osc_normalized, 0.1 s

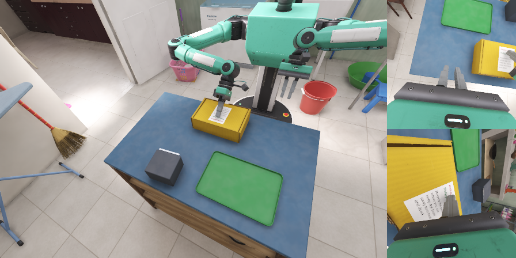R 674 -118 900, 70 0 -71, 71 -1 70, 0. L 556 134 991, 53 0 -85, -1 -100 0, 16. Base. Camera 1209 113 1508, -52 -38 -77, -46 88 -12

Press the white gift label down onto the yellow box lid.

[-0.028, -0.001, -0.025, 0.000, 0.000, 0.000, 1.00, 0.000, 0.000, 0.000, 0.000, 0.000, 0.000, 0.71, 0.000, 0.000, 0.000]
